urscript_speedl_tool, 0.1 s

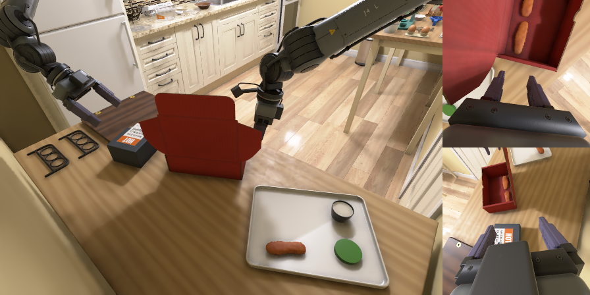R -349 347 597, 68 72 -15, -22 0 -98, 94. L 79 445 570, -22 97 -8, 16 11 98, 48. Base. Camera 1430, -4 64 77, 100 6 0

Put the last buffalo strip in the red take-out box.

speedl(in_tool([0.000, 0.000, 0.000, 0.00, 0.00, 0.00]), a=5) # right
rq_move(1) # right
speedl(in_tool([-0.180, -0.153, -0.017, -0.02, 0.03, -0.09]), a=5) # left
rq_move(125) # left
set_base([0.000, 0.000, 0.00])
